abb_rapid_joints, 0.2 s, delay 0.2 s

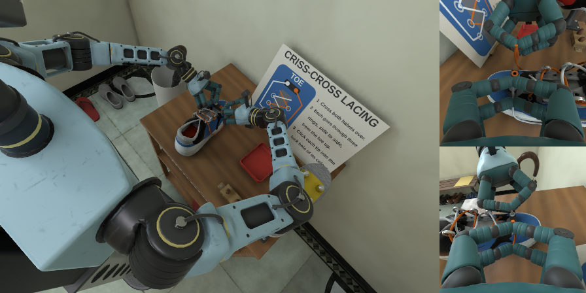R joints 57 33 -80 69 -51 49 -165, 531 -30 97, 2 84 -54, 98 -12 -16, 0, tips 19 -5 109, 19 6 109, -19 5 109, -19 -5 109. L joints 48 32 -69 72 -67 44 -164, 534 17 79, 12 -82 -55, -99 -15 0, 0, tips 19 5 107, 19 -5 108, -19 -5 109, -19 5 109. Torso joints 717. Base. Camera 87 -280 820, 38 21 -90, 63 -77 9
T_ROB_R: MoveAbsJ [57.2,33.5,-79.8,68.6,-50.9,49.2,-164.9], vmax, fine, tool0;
T_ROB_R: g_MoveTo 0.0;
T_ROB_R: Set_thumb [18.6,-5.3,109.3];
T_ROB_R: Set_index [18.6,6.0,109.3];
T_ROB_R: Set_middle [-18.6,5.4,108.8];
T_ROB_R: Set_ring [-18.6,-5.5,108.7];
T_ROB_L: MoveAbsJ [48.1,31.8,-69.2,72.2,-66.9,44.4,-164.2], vmax, fine, tool0;
T_ROB_L: g_MoveTo 0.0;
T_ROB_L: Set_thumb [18.6,4.6,107.4];
T_ROB_L: Set_index [18.6,-5.3,108.0];
T_ROB_L: Set_middle [-18.6,-4.7,108.6];
T_ROB_L: Set_ring [-18.6,5.3,108.7];
Set_torso [717.3];
Set_base [0.0,0.0,0.0];

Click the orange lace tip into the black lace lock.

T_ROB_R: MoveAbsJ [54.0,31.3,-77.4,66.6,-48.8,47.9,-168.8], vmax, fine, tool0;
T_ROB_R: Set_thumb [18.6,-0.5,106.1];
T_ROB_R: Set_index [18.6,-2.4,102.5];
T_ROB_R: Set_middle [-18.6,-1.0,104.1];
T_ROB_R: Set_ring [-18.6,1.1,104.0];
T_ROB_L: MoveAbsJ [49.3,33.9,-68.4,73.0,-64.7,48.8,-162.1], vmax, fine, tool0;
T_ROB_L: g_MoveTo 4.1;
T_ROB_L: Set_thumb [18.6,13.7,108.8];
T_ROB_L: Set_index [18.6,-13.3,109.0];
T_ROB_L: Set_middle [-18.6,-13.7,108.6];
T_ROB_L: Set_ring [-18.6,13.4,108.7];
